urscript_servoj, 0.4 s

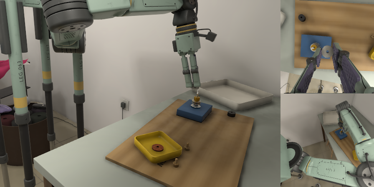R joints 45 106 -75 122 95 -89 -108, 661 138 141, 30 4 -95, 14 -99 0, 25. Torso joints 591. Base. Camera 917 -552 348, -52 78 -35, 82 57 7
servoj([0.7835, 1.8531, -1.3042, 2.1273, 1.6616, -1.5478, -1.8904])
rq_move(201)
set_torso([0.591])
set_base([0.000, 0.000, 0.0000])

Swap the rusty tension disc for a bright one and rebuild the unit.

servoj([0.6572, 1.8641, -1.3543, 2.0931, 1.6339, -1.5330, -1.8043])
rq_move(224)
set_base([0.000, 0.000, -0.0001])
